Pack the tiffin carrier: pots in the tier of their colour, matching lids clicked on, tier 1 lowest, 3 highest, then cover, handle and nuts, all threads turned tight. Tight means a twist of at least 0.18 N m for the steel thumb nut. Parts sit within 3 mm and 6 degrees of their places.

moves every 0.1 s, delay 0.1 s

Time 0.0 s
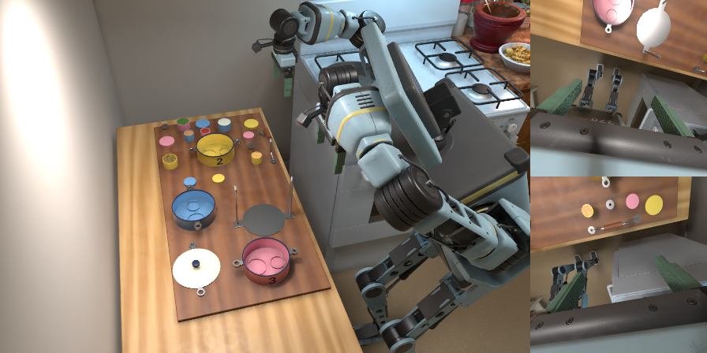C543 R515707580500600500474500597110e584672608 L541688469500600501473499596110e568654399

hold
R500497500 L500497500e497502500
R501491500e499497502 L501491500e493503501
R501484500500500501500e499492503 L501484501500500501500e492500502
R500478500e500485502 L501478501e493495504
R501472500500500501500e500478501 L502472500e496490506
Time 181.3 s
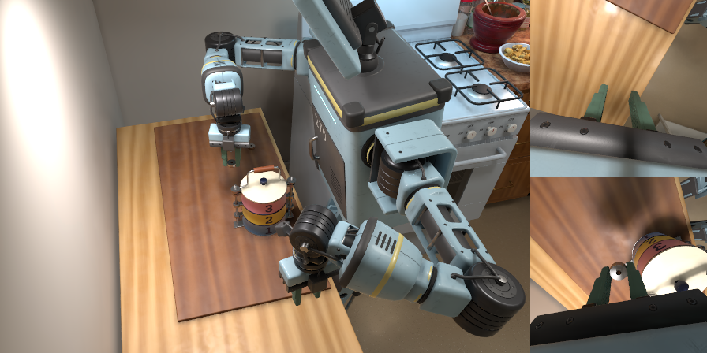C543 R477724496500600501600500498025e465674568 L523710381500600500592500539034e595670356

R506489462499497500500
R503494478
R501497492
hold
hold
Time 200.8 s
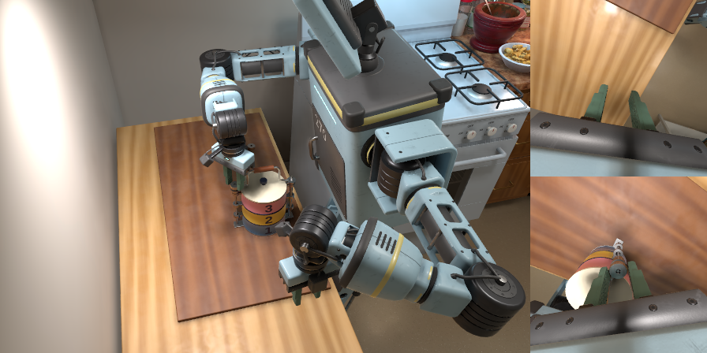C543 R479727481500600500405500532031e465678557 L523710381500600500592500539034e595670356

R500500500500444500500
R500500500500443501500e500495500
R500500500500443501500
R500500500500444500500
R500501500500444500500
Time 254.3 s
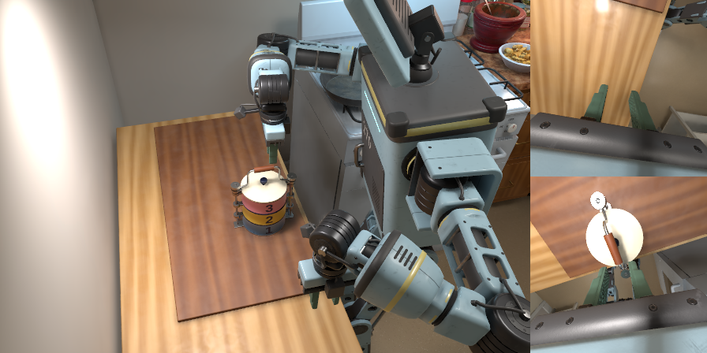C543 R504707488500600500468500595032e506668564 L532710378500600500597500523034e598670341

R489505498500446501500e499504497
R489506497501445500500e499505496
R489505497501446500500e499504496
R489504498500446501500e500503497
R489506498500446501500e499504498
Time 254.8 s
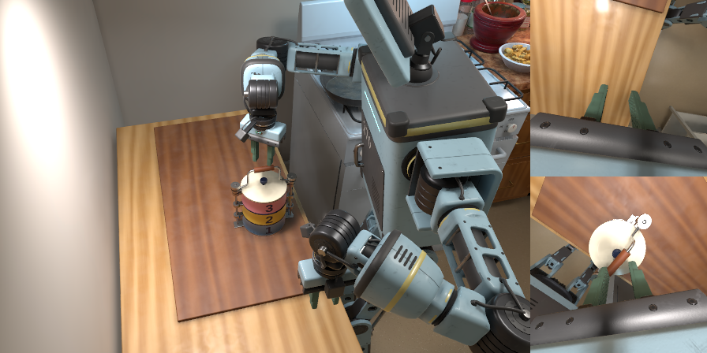C543 R497710487500600500401500512032e506671562 L532710378500600500597500523034e598670341

R488504497500446501500e499502497
R488505497500445500500e499503496
R489504498500446501500e500502497
R489505498500446501500e500502497
R489505498500446501500
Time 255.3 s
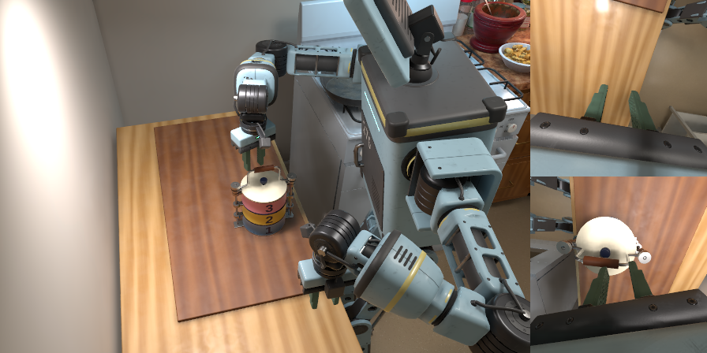C543 R491712485500600499430499429032e506672560 L532710378500600500597500523034e598670341

R489505498500446501500
R489505498501446501500
R489506498501446501500
R489506497500446500500
R488507497500445500500e500499496
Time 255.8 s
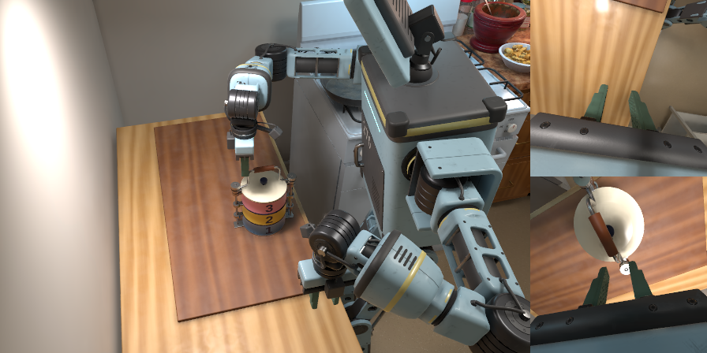C543 R486715484500600500524500403032e505674558 L532710378500600500597500523034e598670341

R486509497500447501500e500499495
R484512497500450501500e499502494
R486517497500462501500
R490519498500478501500
R495512499500490500500
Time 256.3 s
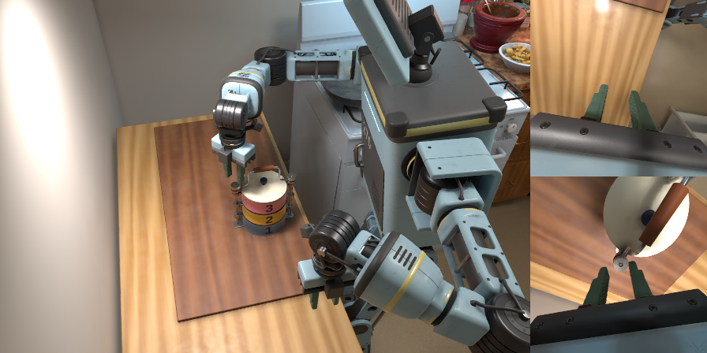C543 R478723483500600500585500447032e505676555 L532710378500600500597500523034e598670341

R499505500500497500500
hold
hold
R501504499
R503507498
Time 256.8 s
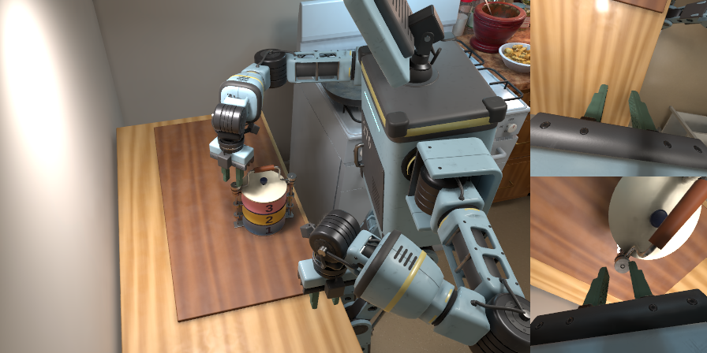C543 R478725482500600500586500450032e505677555 L532710378500600500597500523034e598670341

R504508498
R503506499500500500493
hold
R501506500500500500493
R500506501500500500493
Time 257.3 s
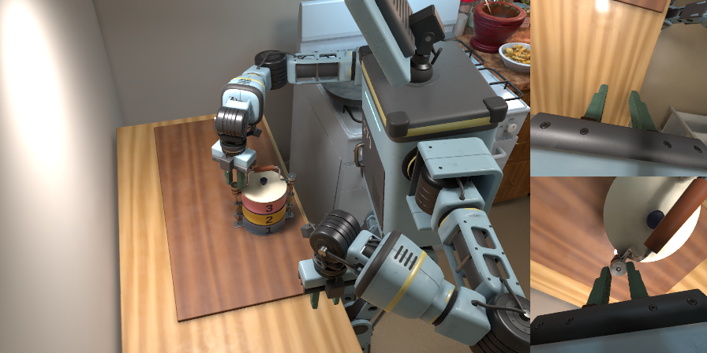C543 R480726482499600499586500450022e505678555 L532710378500600500597500523034e598670341

R499506501500500499494
hold
R499506501501504500500
R500506501500525500500
R500506501500547499500
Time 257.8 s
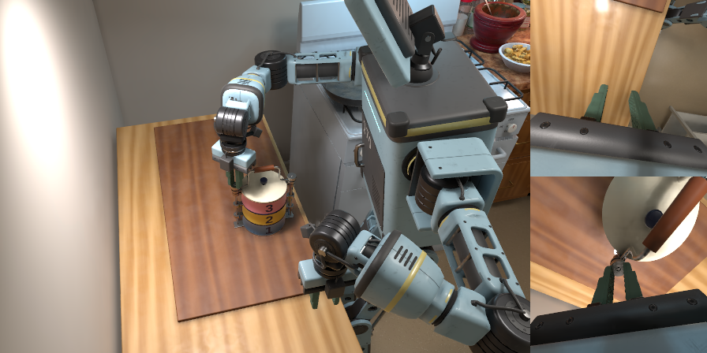C543 R480726482499600499578500437016e505678555 L532710378500600500597500523034e598670341

R500506501500557499500
R500506501500560499500e501504500
R500506500499560499500e501503501
R502506500499559499500
R503506499499560499500
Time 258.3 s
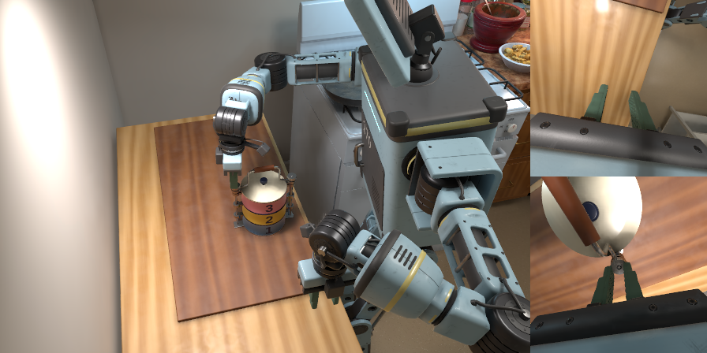C543 R479726482499600500480499402017e506680554 L532710378500600500597500522034e598670341

R503506498499560499500
R502506497499559499500
R501506497499560499500e500506499
R501506497499560499500e500506499
R500506497499560499500e501508499
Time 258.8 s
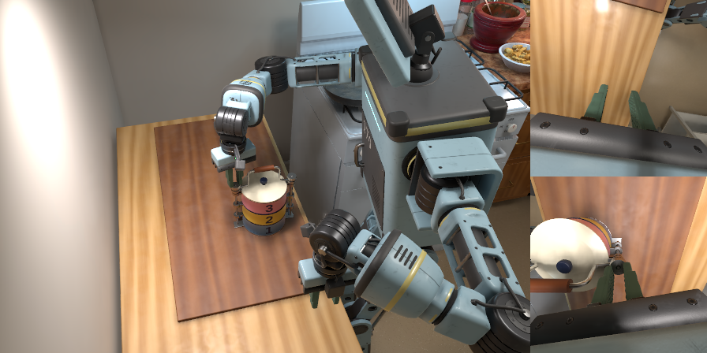C543 R480726483500600500403500475017e506682554 L532710378500600500597500522034e598670341

R500506497499560500500e502508499
R499506497499560500500e502508499
R498506497499560500500
R498506498499560500500
R497506498498560500500
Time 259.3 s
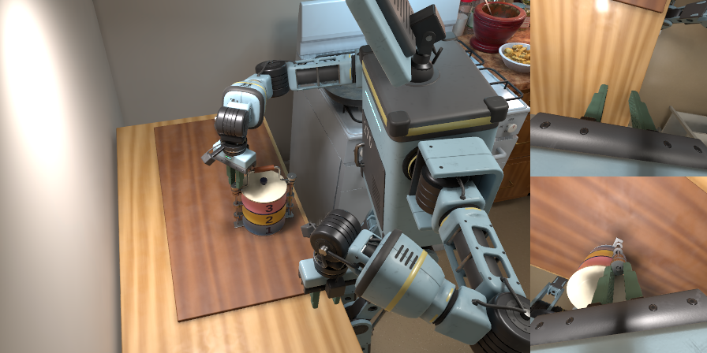C543 R480726482500600500443500582016e506686553 L532710378500600500597500523034e598670341

R498506498498560500500
R499506498499560500500e501508499
R501506498499560499500
R502506498499559499500
R502506497499559499500
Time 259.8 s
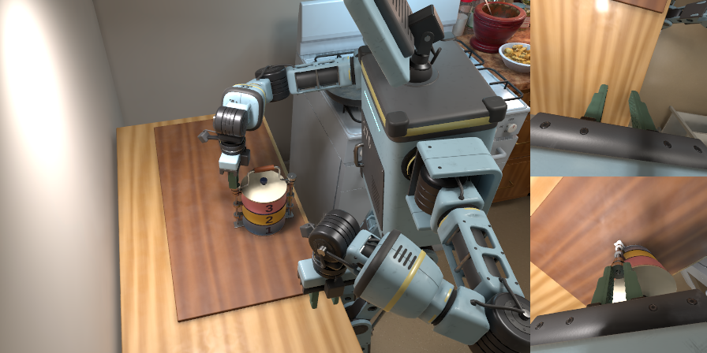C543 R479726483500600501549500587017e507689552 L532710378500600500597500523034e598670341

R502506497498560500500
R502506497498560500500e503511499
R501506497498560499500
R500506496498556499500
R500505496499535500500
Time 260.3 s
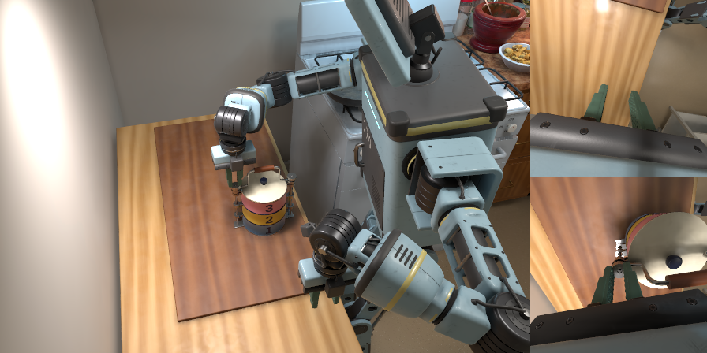C543 R479727483500600500600500501016e508694550 L532710378500600500597500523034e598670341

hold
hold
hold
R500505497499501500517
hold
hold
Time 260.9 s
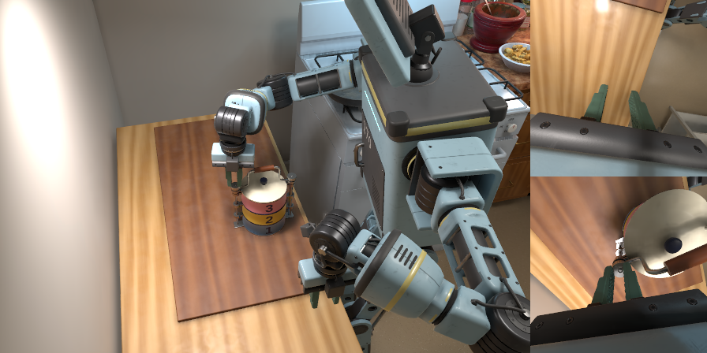C543 R479727482499600500600501496027e508695550 L532710378500600500597500523034e598670341

hold
R503507498
R504510498
R504511497500486499500e500500503
R504510497501462499500e494479510
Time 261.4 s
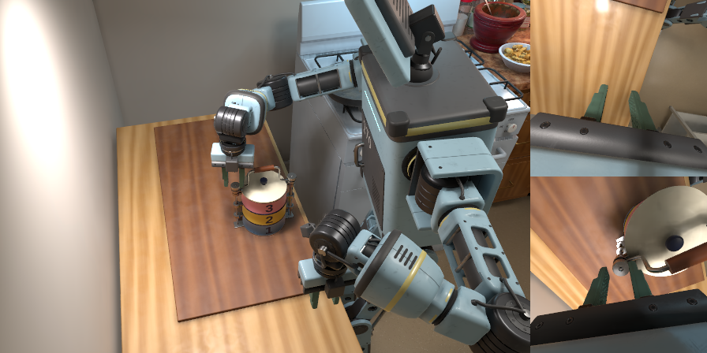C543 R479727482499600499600501504032e508694550 L532710378500600500597500523034e598670341

R504510499501446500500e492466513
R503510502502441500500e496476510
R500501503501441501500e499486504
R500503502501442500500
R499502501500443500500
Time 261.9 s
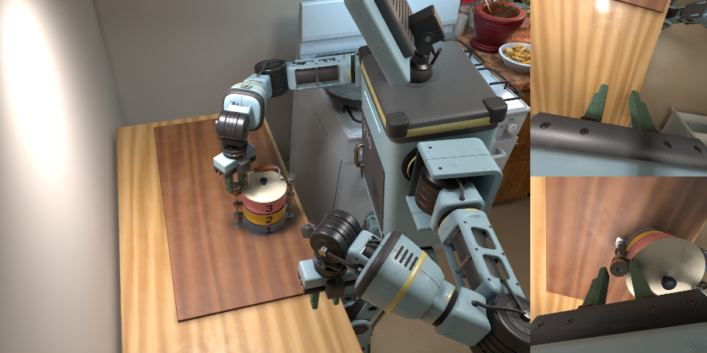C543 R480729482500600500545500589033e506683554 L532710378500600500597500523034e598670341

R499502500500443500500
R500501499500452500493
R501501499500474500500e499496500
R500500500500493500493
hold
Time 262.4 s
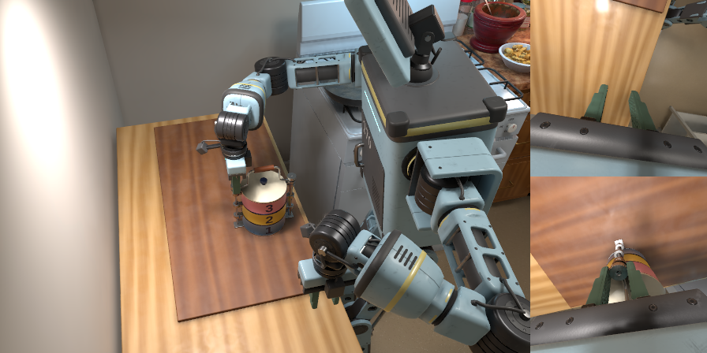C543 R480729482500600500481500598025e506682554 L532710378500600500597500522034e598670341

R500500499500500500493
hold
R500500499500510500500
R500500499500532500500
R500500499499549500500
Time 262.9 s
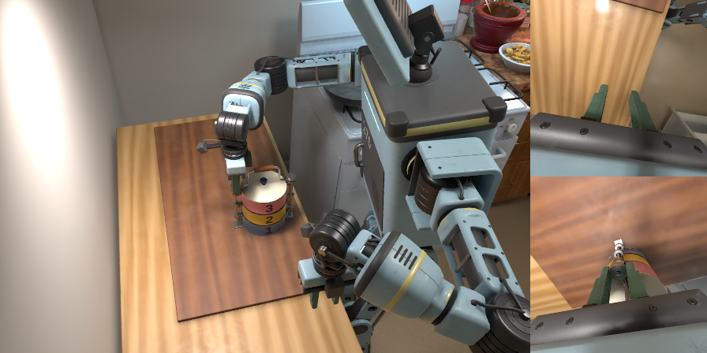C543 R480729482500600500502500600025e506683554 L532710378500600500597500523034e598670341

R500500499499556500500e501504500
R500500499499558499500
R500500499499559499504
R502501498499560499504e501506500
R503502497498560500500
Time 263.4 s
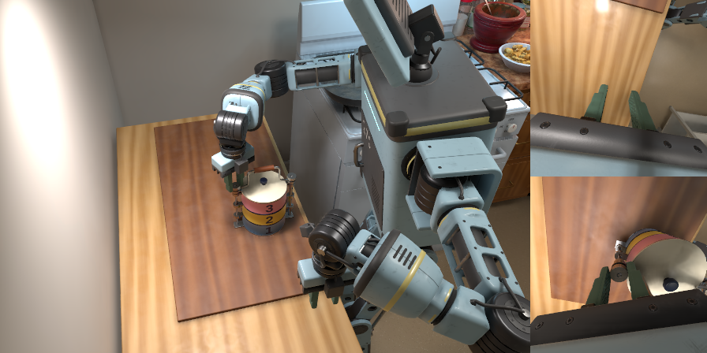C543 R479729482500600501589500546026e506685553 L532710378500600500597500522034e598670341

R503503496498554500500
R501503499499533500504
hold
hold
hold
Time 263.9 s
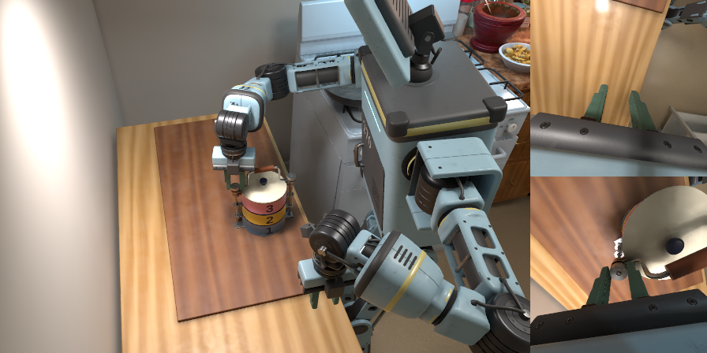C543 R480729482500600499600500497026e506687553 L532710378500600500597500523034e598670341

hold
hold
R501503500500501500510
R501503500500501500508
hold
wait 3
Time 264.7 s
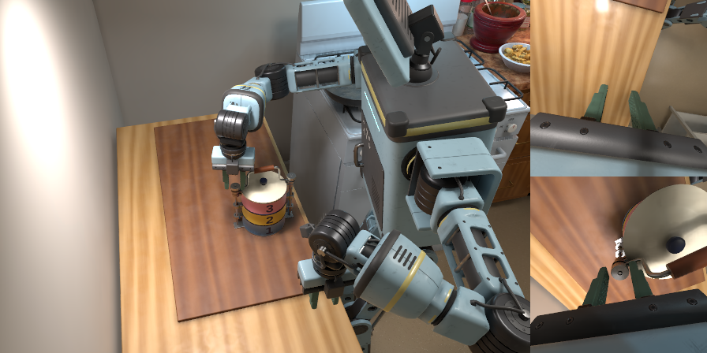C543 R479729482499600499600501496033e506687553 L532710378500600500597500523034e598670341

R503502499500474500500
R503500499501449500500e499493501
R501500501501440500500
R500500501501440500500
R500500501501442501500e499493502
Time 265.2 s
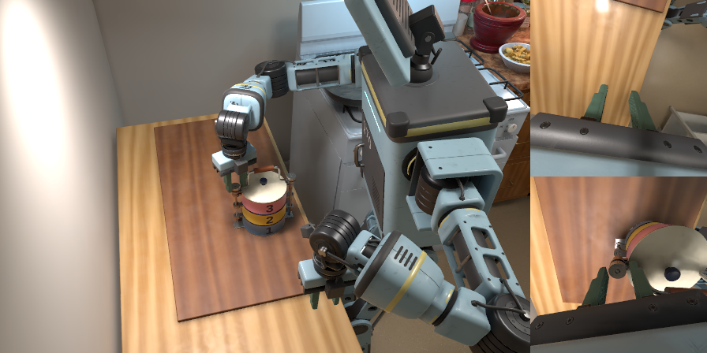C543 R480728481500600500571500570034e506684553 L532710378500600500597500523034e598670341

R500500500500443501500
R500500500500443500500
R500501500501444500500
R500502500501444501500e500494500
R500502500500444500493
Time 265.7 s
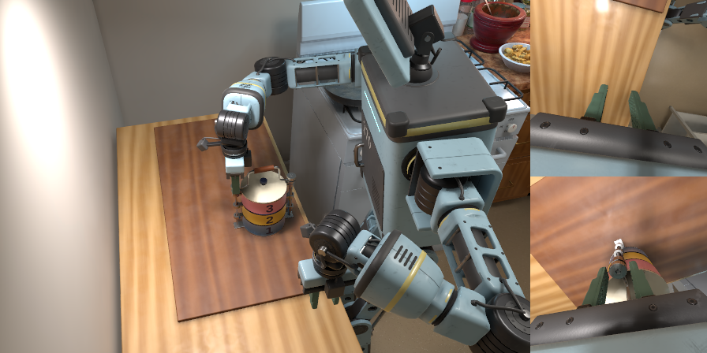C543 R480729481499600500463500593034e506682554 L532710378500600500597500523034e598670341

R500501500500460500500
R500502500500483500493
R500501500500496500493
hold
R500501500500500500493
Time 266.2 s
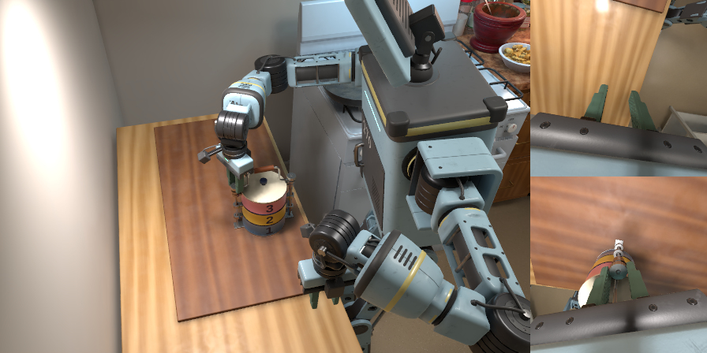C543 R480729481500600499440500580026e506681554 L532710378500600500597500523034e598670341

R500501500500501500504
R500501500500518500500
R500501500500541499500
R500500500500553499500e500502499
R500500500499556500500
R500500500499557500500
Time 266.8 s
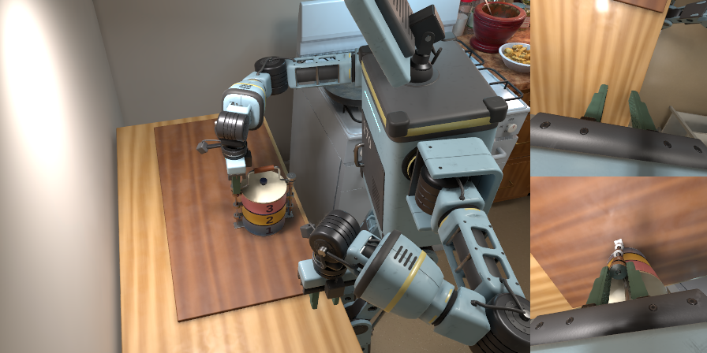C543 R480729481499600500517500599027e506682554 L532710378500600500597500523034e598670341

R500500500499557499500
R499500501499558499500e500503500
R499500501499559500504
R500500501499549500504
R502501499499525500500
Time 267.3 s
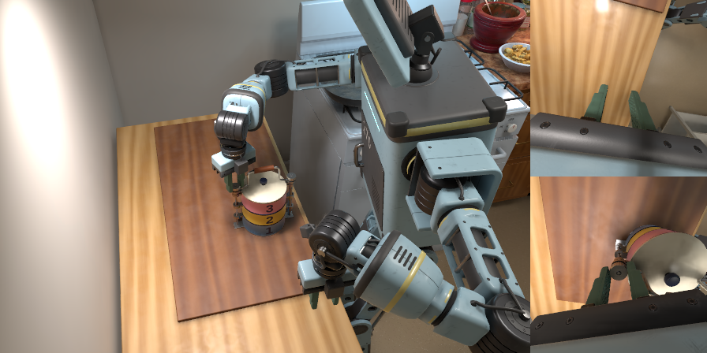C543 R480729481500600500589501546027e506685553 L532710378500600500597500523034e598670341

R501501500500507500500
hold
R501501501500500499504
hold
R501501501500499500500
